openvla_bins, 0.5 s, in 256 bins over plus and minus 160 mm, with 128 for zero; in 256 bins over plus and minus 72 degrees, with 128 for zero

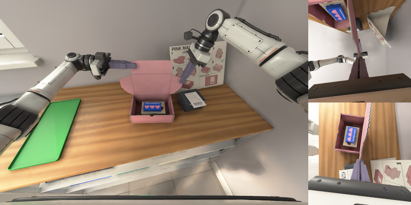R 147 -117 544, -29 64 71, -1 -74 67, 2. L -94 -173 476, 100 4 6, -1 -74 67, 2. Base. Head 0 48. Camera 1356, 0 -67 -74

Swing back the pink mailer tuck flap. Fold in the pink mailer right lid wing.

128 128 128 128 128 128 0 129 140 121 167 127 128 0 128 128 128 128 128
